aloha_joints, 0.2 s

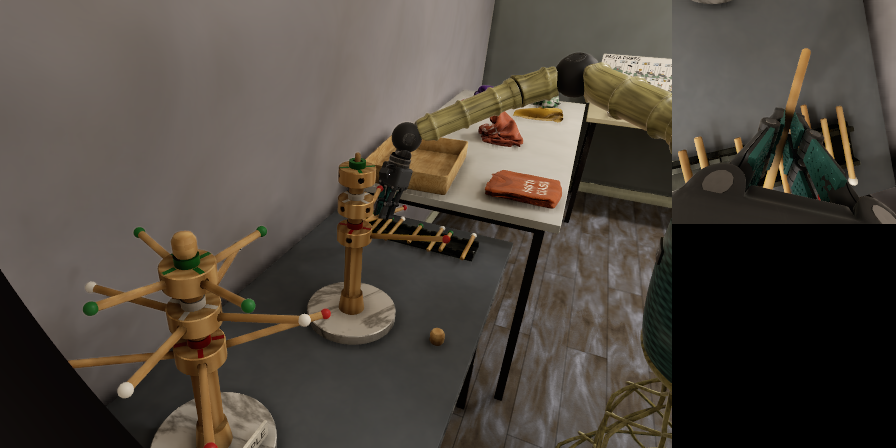R joints 103 47 57 87 -69 -53 -35, 852 -289 110, 12 26 -96, 91 -42 0, 10. Torso joints 620. Camera 330 903 756, 44 -76 -47, -86 -51 2
[1.795, 0.817, 0.995, 1.526, -1.210, -0.929, -0.602, 0.09, 0.620]

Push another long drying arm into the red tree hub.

[1.852, 0.719, 0.955, 1.527, -1.256, -0.902, -0.223, 0.00, 0.618]
